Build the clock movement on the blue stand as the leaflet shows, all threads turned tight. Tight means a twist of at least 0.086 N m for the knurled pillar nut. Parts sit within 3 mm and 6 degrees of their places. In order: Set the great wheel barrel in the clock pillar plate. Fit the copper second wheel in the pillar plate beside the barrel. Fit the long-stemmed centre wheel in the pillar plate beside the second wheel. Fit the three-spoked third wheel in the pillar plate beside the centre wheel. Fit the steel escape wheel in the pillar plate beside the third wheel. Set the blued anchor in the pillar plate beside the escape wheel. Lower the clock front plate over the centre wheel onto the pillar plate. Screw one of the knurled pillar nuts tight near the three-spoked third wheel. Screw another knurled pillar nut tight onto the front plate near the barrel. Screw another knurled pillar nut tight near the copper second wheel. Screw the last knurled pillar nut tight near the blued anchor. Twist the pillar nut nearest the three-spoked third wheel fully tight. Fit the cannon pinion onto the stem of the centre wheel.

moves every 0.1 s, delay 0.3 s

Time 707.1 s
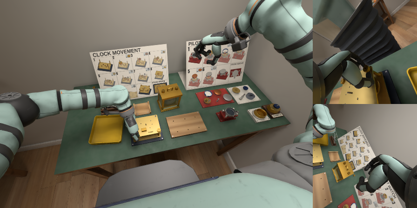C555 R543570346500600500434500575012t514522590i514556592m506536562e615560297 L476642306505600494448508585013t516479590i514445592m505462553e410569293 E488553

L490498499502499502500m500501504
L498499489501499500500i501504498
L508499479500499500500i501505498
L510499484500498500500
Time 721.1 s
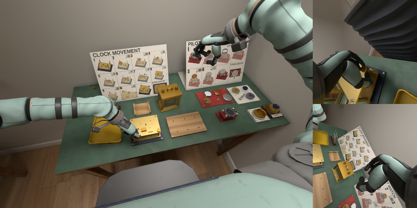C555 R543570346500600500434500575012t514522590i514556592m506536562e615560297 L472642306500600500406500535013t513477590i514440592m505464562e394565285 E488553

L503498507500499500500t499499500
L502498509
L502499508501499500500t495498499
hold
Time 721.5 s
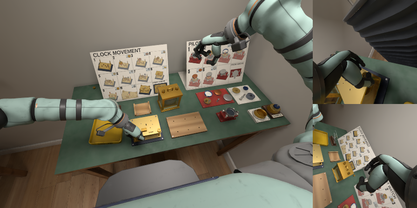C555 R543570346500600500434500575012t514522590i514556592m506536562e616560297 L478642302500600500406500533013t516479591i514443591m505464562e398565287 E488553

L503499504500500500500t493497499
Lt492496498
Lt492495498
Lt492494497
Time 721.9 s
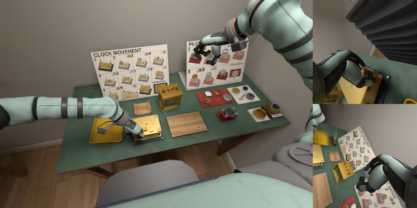C554 R543570347500600500434500575012t514522590i514556592m506536562e616561298 L478642306500600500405500531014t520480591i514443591m505464562e399566288 E488553

L503498498t493494497
L501498498t495493497
L497499500
L497499501
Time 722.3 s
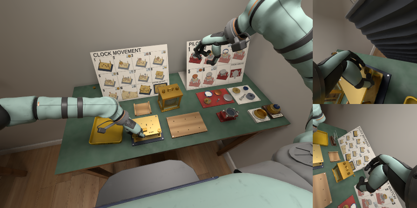C555 R543570346500600500434500575012t514522590i514556592m506536562e616560296 L478642306500600500405500532014t514481592i514443591m505464562e399566287 E488553

L498499500t501495498
hold
Lt502498499
Lt503500500i500501500
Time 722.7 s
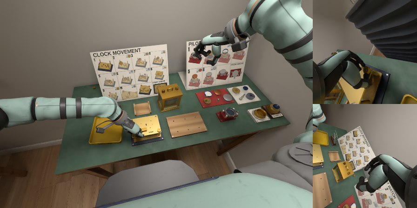C555 R543570346500600500434500575012t514522590i514556592m506536562e616560297 L476642306500600500405500532010t509476590i514443591m505464562e397566287 E488553

Lt504502501i500505500
Lt504503501
Lt503502501i501505500
Li501505500
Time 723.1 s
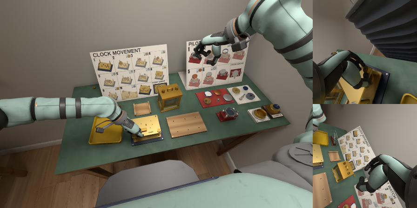C555 R543570346500600500434500575012t514522590i514556592m506536562e616560296 L476642306500600500405500532009t510475589i514444591m505464562e397566286 E488553

Li501505500
Li500505500
Lt501495499i501504498
Lt501488496i502510494m500500498
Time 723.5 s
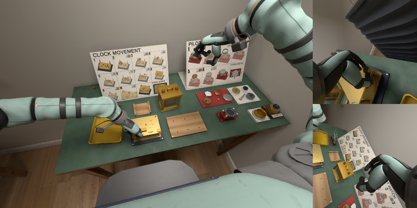C555 R543570346500600500434500575012t514522590i514556592m506536562e616560297 L476642306500600500405500532009t514478590i515449592m505464562e397566287 E488553

Lt502482492i503515489m500500497
Lt502482491
Lt502481490i503518488m500500497
Lm500500497
hold
Li504518487m500500497
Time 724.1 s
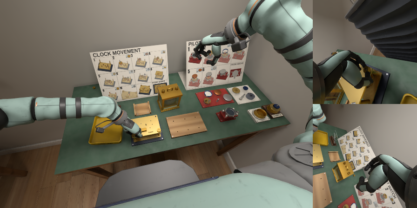C555 R543570346500600500434500575012t514522590i514556592m506536562e616560296 L476642306500600500405500532006t514476591i516451592m505464559e397566286 E488553

L500499499
L500499499500505500500
L500499499500512500500m500499498e507501505
L500499499500516500500
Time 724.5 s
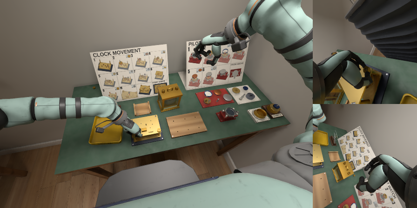C555 R543570346500600500434500575012t514522590i514556592m506536562e616560297 L476642306500600500405500532006t514475591i515450592m505464556e397566287 E488553

L500499498500517500500
L500499498500518500500
L500499498501518500500
L499499497501518500500
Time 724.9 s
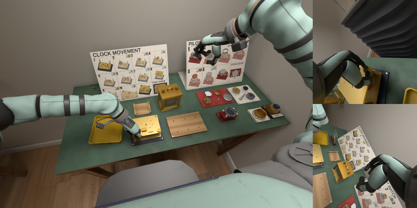C555 R543570346500600500434500575012t514522590i514556592m506536562e616560296 L476642306500600500413500549006t516475591i515450592m505463554e399566288 E488553

L499499497500518500500
L498499497500518500500
L498499497500518500500
L497499497500517500500
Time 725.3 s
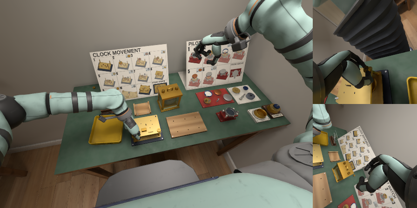C555 R543570346500600500434500575012t514522590i514556592m506536562e616560296 L476642306500600500429500571006t516475591i515450592m505463553e404568290 E488553

L496499496501515500500e511497506
L495499496501514500500
L495499497500512500500
L495499497500508501500
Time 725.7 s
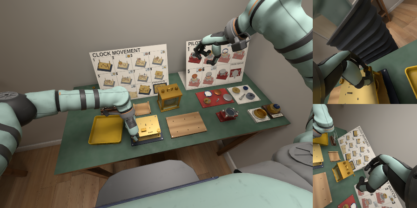C555 R543570346500600500434500575012t514522590i514556592m506536562e615560296 L475642305500600500450501586006t516475591i515450592m505463553e409568293 E488553

hold
L495499497501501500500
hold
L498499498500500500500
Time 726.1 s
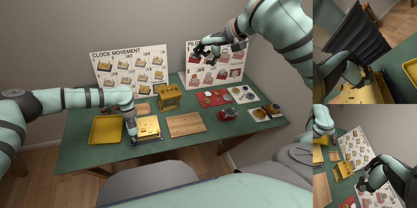C555 R543571346500600500434500575012t514522590i514556592m506536562e615560296 L475642305500600499463500593006t516475591i515450593m505463553e412567295 E488553

hold
Lt499482490i504519486m500500499
hold
hold
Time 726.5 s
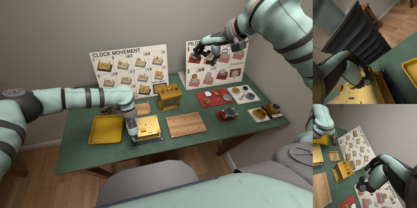C555 R543571346500600500434500575012t514522590i514556592m506536562e615560296 L475642305500600499463501593006t516475591i515450593m505463553e413567295 E488553

L499499499
hold
hold
hold
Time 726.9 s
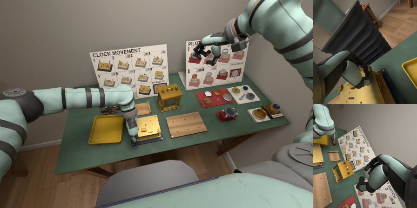C555 R543571346500600500434500575012t514522590i514556592m506536562e615560296 L475642305500600499463501593006t516475591i515450593m505463553e413568295 E488553

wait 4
Lt499487494i503514491
Lt500496498i501505498
Lt500501500i500499500
Lt500502500
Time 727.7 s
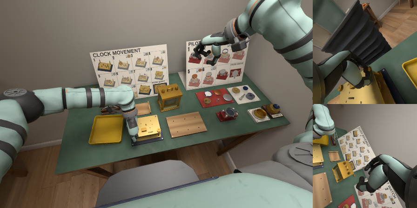C555 R543571346500600500434500575012t514522590i514556592m506536562e615560297 L476642305500600499463500593006t516475591i515450593m505463552e414568295 E488553

Lt500502500i500498500
Lt500503500i500498500
Lt499505500i499493499m500500502
Lt498503500i499494499m500500505
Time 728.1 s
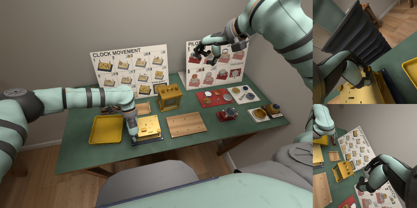C555 R543571346500600500434500575012t514522590i514556592m506536562e615561296 L476642305500600500463500593009t516477591i515448593m505463552e414568295 E488553

Lt499500500i500496499m500501507
Lt499498499i500500499m500501506
L499498500500499500500m500500505
L495498504500496500500t500498500m500500503
L491498507501492500500t500499500
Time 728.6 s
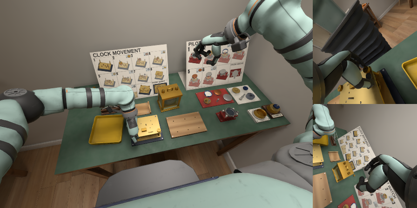C555 R543571346500600500434500575012t514522590i514556592m506536562e616561297 L476642305500600500463500593015t515481591i514442592m505463557e414568295 E488553

L489499504501490500500m500500501
L491499498500491500500
L500499486500491500500i501505499
L509499478500490500500i501506499
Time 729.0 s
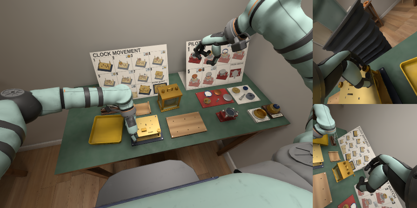C555 R543571346500600500434500575012t514522590i514556592m506536562e615560297 L474642307500600500457500590014t514478591i514441592m505464562e412567295 E488553

L510499487500490500500i500502500
L508499499500491499500
L508499505500491499500t498497499i500499500
L509499506500490500500
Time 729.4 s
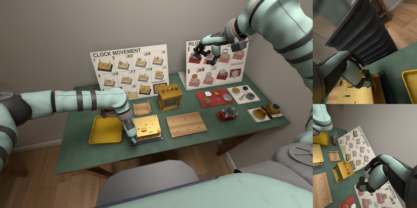C555 R543571346500600500434500575012t514522590i514556592m506536562e616561297 L475642303499600500445499583013t515479591i514443591m505463562e407567292 E488553

L512499506500491500500t494496499
L512499506500491500500t492496499
L502499508500491500500t489495499
L493499509500491500500t487494498e491497496
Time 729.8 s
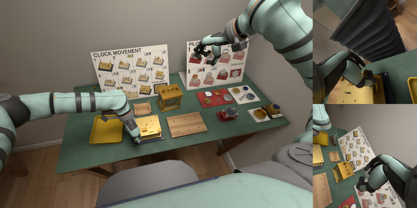C555 R544570346500600500434500575012t514522590i514556592m506536562e617561297 L478642304500600500433500574014t521480591i514444592m505463562e407568292 E488553

L489499504499491500500t491494497e486495493
L486498498500491500500t499499499
L486499494500491500500t502502501
L491499491500491500500
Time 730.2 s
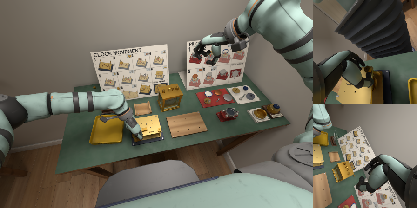C555 R543571346500600500434500575012t514522590i514556592m506536562e616561297 L477642307500600500423500564012t514478591i514443591m505463562e405568291 E488553

L506499487500491500500t502502501
L518499486500490499500i500503499
L516499495500490500500
L507499504500491500500
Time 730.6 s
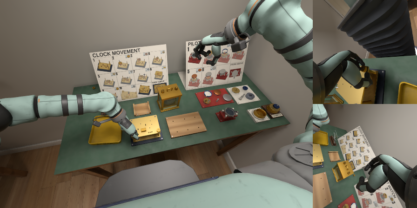C555 R543571346500600500434500575012t514522590i514556592m506536562e615560297 L472642306500600500416500554013t513477590i514440592m505463562e397566287 E488553

L503498509501491500500
L503498510501492500500t497498499
L502499508500495500500t495498499
Lt492497499
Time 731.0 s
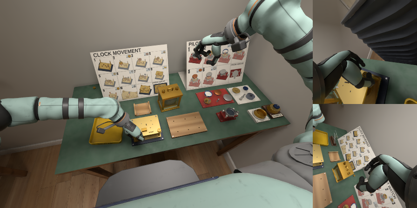C555 R543570346500600500434500575012t514522590i514556592m506536562e616561297 L478642303500600499408500539014t517480591i514443591m505463562e399566288 E488553

Lt490497499
L502498504t489497499
L501498504t488497499
L498499505t487497498
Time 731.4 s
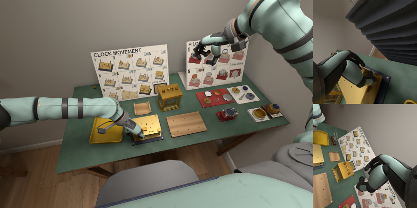C554 R543570347500600500434500575012t514522590i514556592m506536562e616561298 L478642306500600499405500531013t522479591i514444591m505463562e399566289 E488553

L496499506t487497498
L497499506
L498498506t491502500i500503500
Lt494503501i500505501
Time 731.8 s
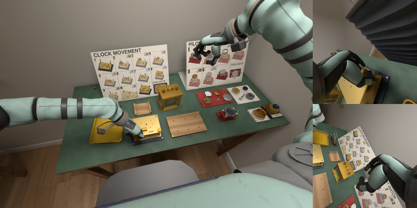C554 R543570347500600500434500575012t514522590i514556592m506536562e616561298 L478642305500600499405500531012t521478591i514444591m505463562e398566288 E488553

L500498507t495504501
L501499502500501500500i501505500
Li501506500
Li501506500
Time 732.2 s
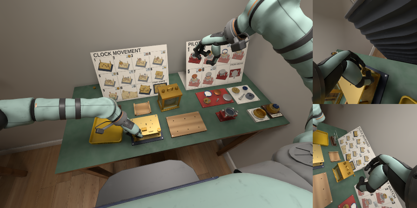C554 R543570347500600500434500575012t514522590i514556592m506536562e616561298 L476642306500600500405500531010t515477590i515446592m505463562e397566287 E488553

L499498497t501499500i500501499
Lt501492498i501506496m500500499
Lt502486494i503511491m500500497
Lt503481490i504516488
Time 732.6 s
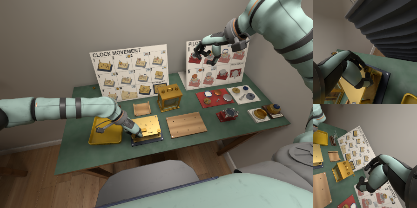C555 R543571346500600500434500575012t514522590i514556592m506536562e616560296 L476642306500600500405500532008t514478591i515451593m505463562e397566286 E488553

Li504516489m500500497
Lt502487494i503512493m500500497
Lt501492496i502509495
Lt501491495m500500497
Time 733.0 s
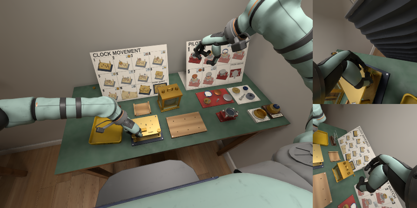C555 R543571346500600500434500575012t514522590i514556592m506536562e616561296 L476642306500600500405500532006t514476591i515451592m505463560e397566286 E488553

Lt502489494i503511493
L500499498500501500500t502487493i503514491m500500498
L500499498500506500500t502485492i501515490m500500498
L500499497500512500500t502483491i498516489m500500498
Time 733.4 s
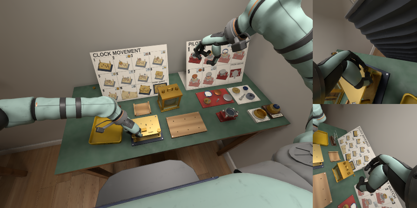C555 R543571346500600500434500575012t514522590i514556592m506536562e616561296 L476642306500600500405500532006t514475591i515451592m505463557e397566286 E488553

L500499499500514500500i502517488m500499498
L500499499500515500500
L500499499501515500500
L500499499501515500500e511500507
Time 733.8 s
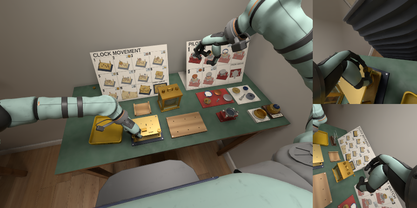C555 R543570346500600500434500575012t514522590i514556592m506536562e616561297 L476642306500600500409500541006t513475591i516450592m505463554e399567287 E488553

L500499498500515500500
L499499498500516500500
L499499497500515500500
L498499497500514500500
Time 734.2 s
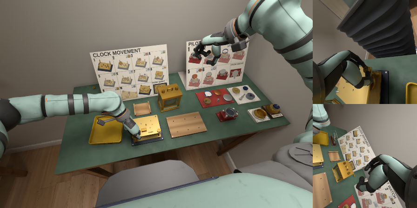C555 R543571346500600500434500575012t514522590i514556592m506536562e616561296 L476642306500600500420500560006t516475591i515450592m505462553e402568289 E488553

L497499496500514500500
L496499496501513500500
L495499496501512500500
L495499496500510500500
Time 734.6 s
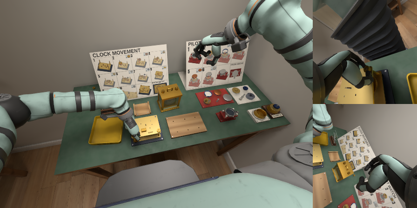C555 R543571346500600500434500575012t514522590i514556592m506536562e615561296 L476642306500600500433500575006t517475591i515450592m505462553e406568291 E488553

hold
hold
L498499498
Lt499483490
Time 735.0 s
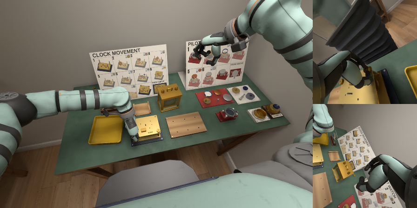C555 R543571346500600500434500575012t514522590i514556592m506536562e615560296 L475642305500600500450500586006t516475591i515450592m505462553e409569293 E488553

hold
hold
hold
L499499499
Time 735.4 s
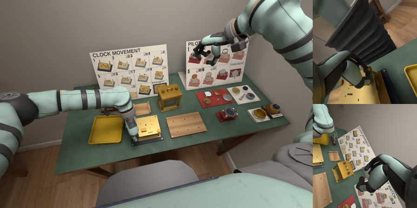C555 R543571346500600500434500575012t514522590i514556592m506536562e615560296 L475642305500600500451500587006t516475591i515450592m505462553e410569293 E488553

hold
hold
hold
hold
hold
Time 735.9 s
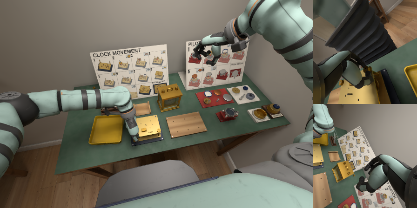C555 R543571346500600500434500575012t514522590i514556592m506536562e615561297 L476642306500600500450500587006t516475591i515450592m505462553e410569294 E488553

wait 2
R503492501500499500500 Lt499487493i503514491
R507485503500497500500 L499497499t499495498i501505498
R509482503500496500500 L498489498t500501500i500499500
R509481503500495500500 L496477497t500502500
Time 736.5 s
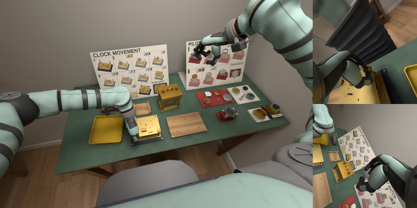C555 R543570346500600500433500575012t514522590i514556592m506536562e615561297 L476642306500600500450500587006t516475591i515450592m505462553e410569294 E488553

R509481503501494500500 L494465498500499500500t500503500i499498500
R509481503501493499500 L493458501500496500500t499506500i499492500m500501503
R510481503500493499500 L488461504500490500500i499491500m500501506
R510481503500494500500 L483467506500485499500t498503500i499493499m500502506
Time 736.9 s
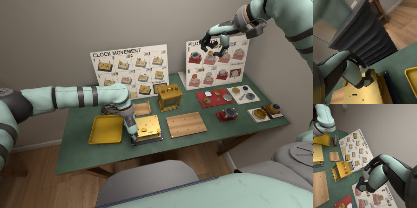C555 R548563348499600500428500570012t514522590i514556592m506536562e616557296 L475636305500600500450500587007t516476591i515450592m505462553e409566294 E488553

R509482503500494500500e497495505 L481474507499483499500m500500505e477481487
R508482503500494500500 L480480507499482499500m500500504
R507485503 L479483507500482499500
R505489502500499499500 L479485507500482499500
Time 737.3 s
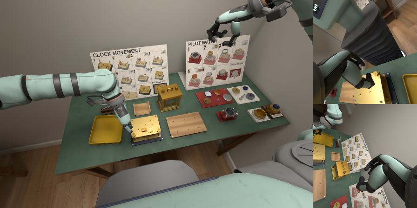C555 R553555350500600500422500562012t514522590i514556592m506536562e616553297 L469620308501600500436500577016t515481591i514441592m505464559e400555291 E488553

R502494499500499499500 L479487508500483500500
L478487509500483500500m500500501
L477487509500482499500
L477488508500482499500
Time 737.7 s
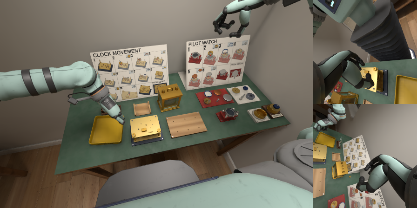C555 R556550352500600500419500558012t514522590i514556592m506536562e616550298 L461613311502600500418501557016t514481591i514440592m505464562e390549284 E488553

L477489508500482499500
L477489508501482500500e487489482
L477489509501483500500e488488482
R500498499 L478488509500483499500
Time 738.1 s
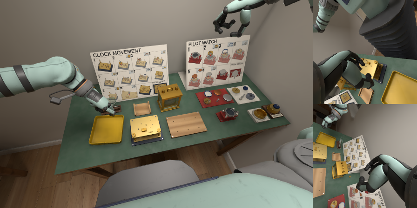C555 R556550352500600500419500558012t514522590i514556592m506536562e616550298 L451608316503600501405502532016t514481591i514440592m505464562e382545276 E488553

L478488508500482499500
L478488508501482500500
L478489509501482500500
L477488509501482500500
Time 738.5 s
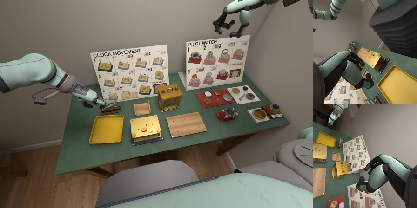C555 R556550352500600500419500558012t514522590i514556592m506536562e616550298 L441604321503600502400503506016t514481591i514440592m505464563e377541268 E488553

L477488508501483500500
L478488508501483500500
L478488509500482500500
L478489509500482500500
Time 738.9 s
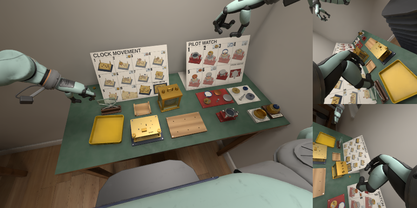C555 R556550352500600500419500558012t514522590i514556592m506536562e616550298 L431599325503600504402503478016t514481591i514440592m505464563e373538260 E488553

L478489508501482500500e498490489
L478488509502482500500e499488490
L478488509501482500500
L478487508501483500500
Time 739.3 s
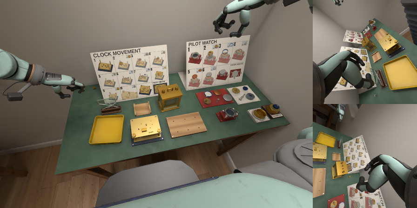C555 R556550352500600500419500558012t514522590i514556592m506536562e616550298 L421595329502600505412504453016t514481591i514440592m505464563e371534255 E488553

L477488508501483500500
L477487510501483500500
L475487510500485501500
L474487510500488501500
